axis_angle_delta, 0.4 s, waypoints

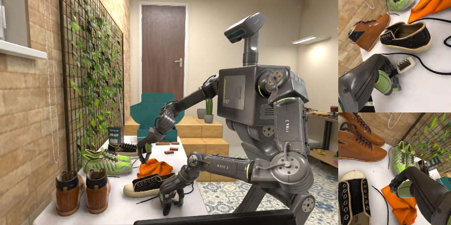R 474 -130 105, 1 0 -100, 73 -69 1, 0, tips 15 42 124, 24 51 125, 6 50 125, -10 41 60, -21 40 55. L 409 86 -4, 0 1 -100, -85 53 1, 10, tips 18 -29 107, 18 -65 108, 6 -43 75, -10 -40 66, -21 -39 59. Base. Camera 643 811 467, -29 -95 -13, -96 29 2

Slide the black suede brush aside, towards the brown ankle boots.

right position: 0.0 0.0 0.0; gripper: 0.0; thumb: 0.0 0.4 -0.1; index: -0.1 -0.2 -0.1; middle: 0.0 -0.2 -0.1; ring: 0.0 0.0 0.0; little: 0.1 -0.1 0.0
left position: -0.1 0.1 -0.1; rotation: 0.79 0.61 0.04 0.2; gripper: 0.3; thumb: 0.0 -0.3 0.0; index: 0.1 0.8 0.0; middle: 0.0 0.0 0.0; ring: -0.1 0.0 0.0; little: 0.0 0.0 -0.1
base: 0.0 0.0 0.0
